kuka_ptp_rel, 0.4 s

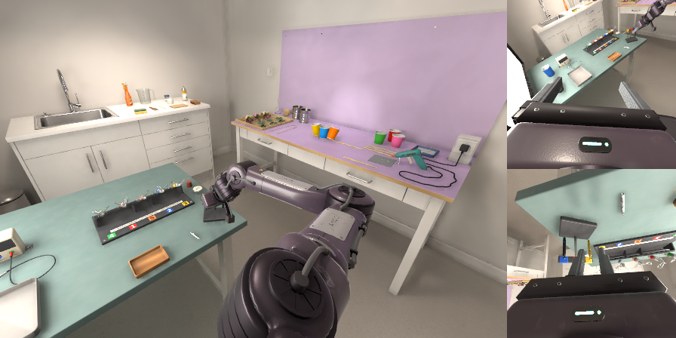R joints 111 122 -110 97 -47 -21 100, 348 -726 116, 49 -45 -75, 71 70 4, 25. L joints 55 57 -24 124 -62 14 -113, 470 65 380, 34 -86 -39, -92 -22 -32, 110. Torso joints 653. Camera 69 -91 632, 16 -87 -47, -98 -18 0

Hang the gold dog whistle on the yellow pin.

R: PTP_REL {A1 0.03, A2 4.33, A3 5.34, A4 6.39, A5 -6.03, A6 -1.70, A7 1.59}
R: GRIP(49.9)
L: PTP_REL {A1 0.34, A2 -0.20, A3 -0.13, A4 -0.13, A5 -0.19, A6 -0.05, A7 0.10}
SET_torso({t1 -1.1})
